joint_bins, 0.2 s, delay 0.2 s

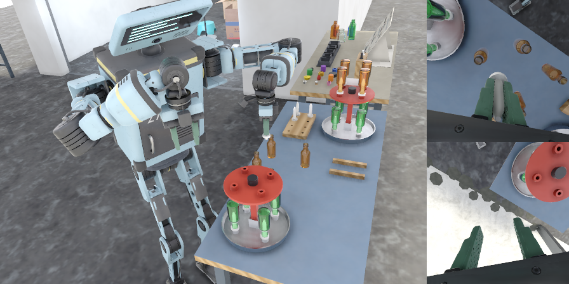R joints 111 26 -70 90 100 -114 83, 455 -126 454, 1 0 -100, 26 97 0, 46. L joints 102 66 -89 132 -88 91 -65, 331 274 266, -1 0 -100, -75 66 0, 13. Torso joints 504. Base. Camera 1230 -495 995, -72 43 -54, 56 82 -11

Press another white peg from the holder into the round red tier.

129 128 128 128 128 128 128 106 137 98 126 109 134 129 139 0 128 128 128 128
